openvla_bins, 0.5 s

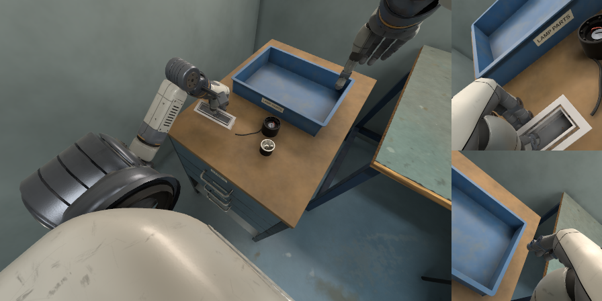R 273 -178 390, 0 51 86, 63 -67 40, 96, tips 15 -12 123, 21 106 124, 4 106 125, -13 107 122, -28 104 102. L -22 -130 608, -1 53 85, -63 66 -42, 0, tips 16 -37 124, 21 -52 125, 4 -51 124, -13 -48 122, -28 -50 110. Camera 513, 0 -51 -86

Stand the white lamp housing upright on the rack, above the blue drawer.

128 128 128 128 128 128 255 128 128 128 128 128 128 128 128 128 128 128 128 128 128 128 104 155 135 81 94 147 0 127 128 128 128 129 127 128 127 128 128 128 128 128 128 128
